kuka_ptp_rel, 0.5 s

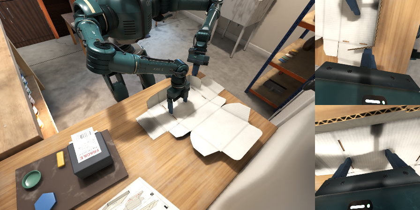R joints 96 21 -110 92 84 -68 71, 504 -64 16, 19 1 -98, -3 100 0, 100. L joints 91 55 -103 121 -103 50 -31, 440 125 54, 29 -41 -86, -92 12 -37, 0. Torso joints 375. Base. Camera 763 -486 610, -43 45 -78, 67 74 5

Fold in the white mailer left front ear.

R: PTP_REL {A1 0.09, A2 -0.02, A3 0.04, A4 0.05, A5 0.06, A6 -0.09, A7 0.03}
L: PTP_REL {A1 -0.45, A2 -11.70, A3 -0.25, A4 -6.50, A5 6.96, A6 2.56, A7 1.50}
